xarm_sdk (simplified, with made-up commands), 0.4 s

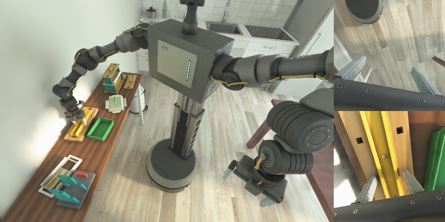R 504 -513 39, 1 0 -100, -60 80 0, 62. L 377 480 433, 0 0 -100, 0 100 0, 110. Base. Camera 671 379 936, -55 -42 -72, -64 76 5
right.set_servo_cartesian([503.6, -513.4, 38.9, -179.7, 0.8, -143.3])
right.set_gripper_position(480)
left.set_servo_cartesian([377.2, 479.8, 432.7, -180.0, 0.0, 180.0])
left.set_gripper_position(850)
base.move(0.0, 0.0, 0.0)

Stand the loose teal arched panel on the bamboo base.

right.set_servo_cartesian([503.4, -513.5, 52.4, -179.6, 0.2, -143.3])
left.set_servo_cartesian([377.2, 480.2, 432.5, -180.0, 0.0, 180.0])
